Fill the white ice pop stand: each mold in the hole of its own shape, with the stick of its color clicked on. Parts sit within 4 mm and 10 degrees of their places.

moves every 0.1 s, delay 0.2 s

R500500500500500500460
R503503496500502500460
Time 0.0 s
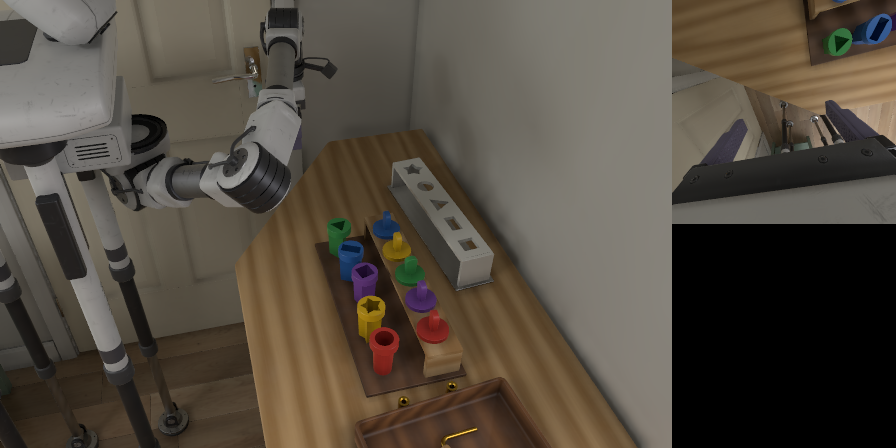C539 R474674538499600501523501403110e465641451

R508507490500506500460
R515513482500511500465
R521518475500516500500
R524522471500518500500
R524523470500519500500
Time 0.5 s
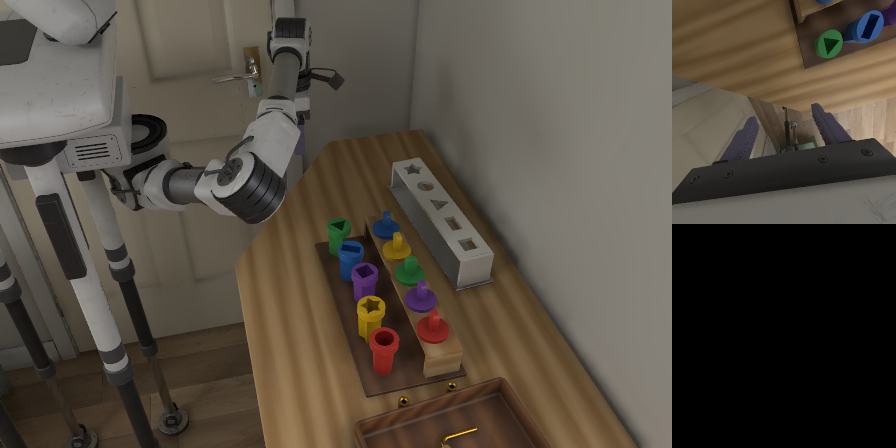C539 R479679532499600501511501401068e463643447

R523524470499519499500
R523525471499519499500e484509482
R523527473500518499500e485509484
R522529474500518500500
R518531478500518500500
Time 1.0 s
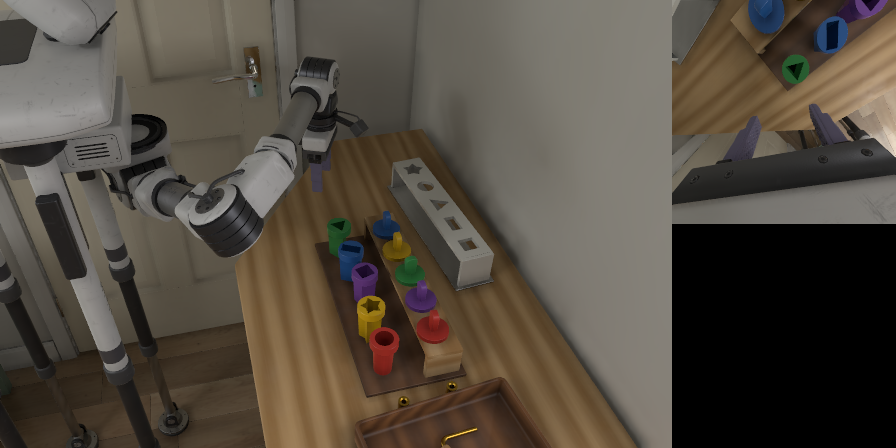C539 R491692516500600500476500403068e455650436

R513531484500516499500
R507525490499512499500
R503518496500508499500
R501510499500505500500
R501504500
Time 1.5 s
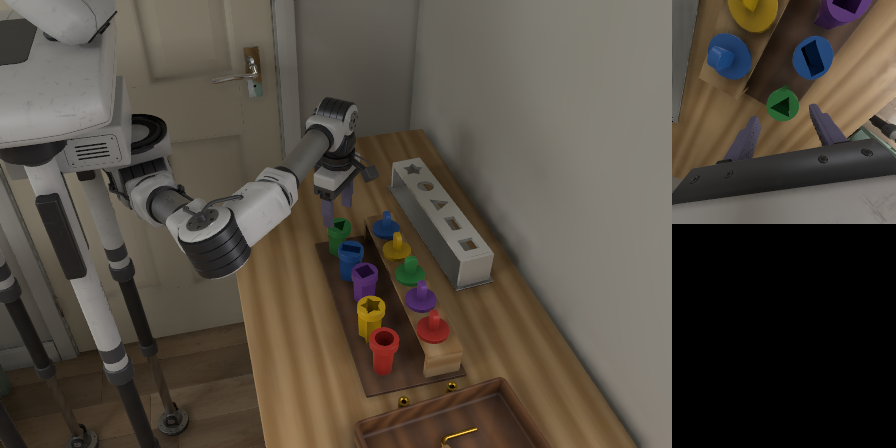C539 R498706507500600500451500413068e451657430

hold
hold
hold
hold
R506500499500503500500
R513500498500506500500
